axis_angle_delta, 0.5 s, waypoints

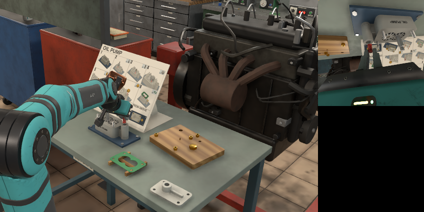R 545 308 946, 64 27 -72, -38 92 0, 12. Camera -257 -671 1583, 64 64 -42, 71 -70 4

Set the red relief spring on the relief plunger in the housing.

position: 0.0 -0.2 -1.7; rotation: -0.54 -0.19 -0.82 0.1; gripper: 0.0
